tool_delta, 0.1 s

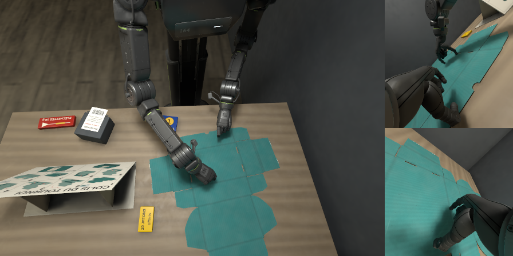R 87 802 158, 0 100 0, 90 0 -43, 49, tips 13 -3 103, 13 81 104, 5 36 63, -8 33 56, -18 33 50. L 153 793 360, -3 97 -25, 14 25 96, 31, tips 13 -9 91, 13 -70 91, 5 -37 63, -8 -34 56, -18 -33 50. Base. Camera 829, 4 90 43, 100 -4 0

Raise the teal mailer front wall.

R500504506500500494505t500496501i500504501m500500500r499500500l500499500 L500500500500500500499t499500500i500500500m500500500r500500500l500500500 B500500500
